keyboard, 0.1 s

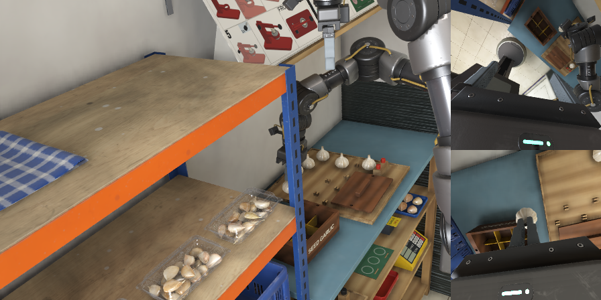R 105 807 1354, -14 98 11, 60 0 80, 7. L 199 348 1103, 0 100 0, 17 0 99, 110. Base. Camera 1811, -6 45 89, 99 12 0

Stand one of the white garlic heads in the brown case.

R> a7 s23 x7
